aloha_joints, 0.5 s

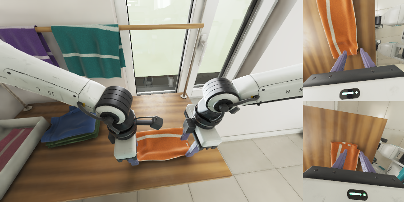R joints 119 37 -123 126 -82 61 -17, 364 -134 48, 5 6 -100, -99 -12 -6, 51. L joints 116 23 -118 125 -82 61 12, 336 62 47, 6 -5 -100, -99 -12 -6, 54. Torso joints 270. Base. Head 0 42. Camera 154 0 466, 74 0 -67, 0 -100 0
[2.031, 0.394, -2.051, 2.178, -1.434, 1.064, 0.213, 0.42, 2.069, 0.651, -2.153, 2.192, -1.427, 1.071, -0.292, 0.40, 0.270, 0.000, 0.000, 0.000, 0.000, 0.734]

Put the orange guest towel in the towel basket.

[1.979, 0.364, -2.112, 2.174, -1.530, 1.001, 0.264, 0.42, 2.003, 0.626, -2.192, 2.196, -1.526, 1.019, -0.235, 0.42, 0.271, 0.000, 0.000, 0.000, -0.002, 0.733]
